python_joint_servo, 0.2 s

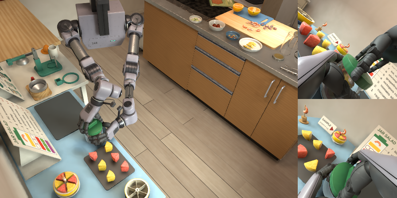R joints 62 -19 51 -45 -99 62, 692 -172 106, 0 1 -100, 52 -85 -1, 91, tips 13 -12 123, 25 92 125, 5 95 125, -15 91 122, -36 86 110. L joints 57 -18 35 72 -53 3, 684 -176 63, -25 -96 -10, -97 26 0, 84, tips 15 6 124, 25 -92 126, 5 -93 126, -15 -94 122, -38 -93 107. Torso joints 438. Base. Camera 1541 -168 1144, -67 23 -71, 28 96 4
right.servo_j([1.077, -0.333, 0.889, -0.778, -1.719, 1.079])
right.gripper.move(0.091)
right.move_thumb(0.013, -0.012, 0.123)
right.move_index(0.025, 0.092, 0.125)
right.move_middle(0.005, 0.095, 0.125)
right.move_ring(-0.015, 0.091, 0.122)
right.move_little(-0.036, 0.086, 0.110)
left.servo_j([0.988, -0.316, 0.609, 1.261, -0.930, 0.055])
left.gripper.move(0.084)
left.move_thumb(0.015, 0.006, 0.124)
left.move_index(0.025, -0.092, 0.126)
left.move_middle(0.005, -0.093, 0.126)
left.move_ring(-0.015, -0.094, 0.122)
left.move_little(-0.038, -0.093, 0.107)
torso.move(0.438)
base.move(0.000, 0.000, 0.000)

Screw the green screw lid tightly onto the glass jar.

right.servo_j([1.086, -0.331, 0.861, -0.793, -1.725, 1.124])
right.gripper.move(0.076)
right.move_thumb(0.022, 0.007, 0.127)
right.move_index(0.024, 0.084, 0.126)
right.move_middle(0.004, 0.090, 0.125)
right.move_ring(-0.015, 0.088, 0.122)
right.move_little(-0.037, 0.089, 0.109)
left.servo_j([0.953, -0.329, 0.668, 1.215, -0.894, 0.099])
left.gripper.move(0.069)
left.move_thumb(0.017, -0.010, 0.126)
left.move_index(0.025, -0.083, 0.126)
left.move_middle(0.005, -0.088, 0.126)
left.move_ring(-0.016, -0.092, 0.122)
left.move_little(-0.040, -0.092, 0.108)
